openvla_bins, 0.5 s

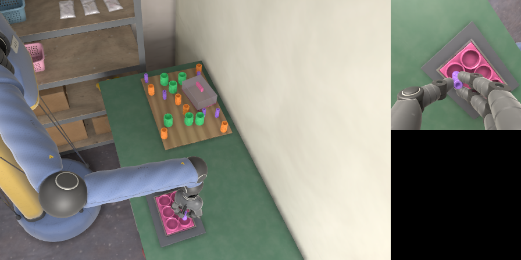R -38 339 1477, -11 57 82, -90 -41 17, 4, tips 0 -14 176, 15 12 178, -15 12 178. Camera 2363, 5 -59 -81

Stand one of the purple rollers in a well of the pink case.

127 139 144 128 127 129 0 128 128 128 128 128 128 128 128 128
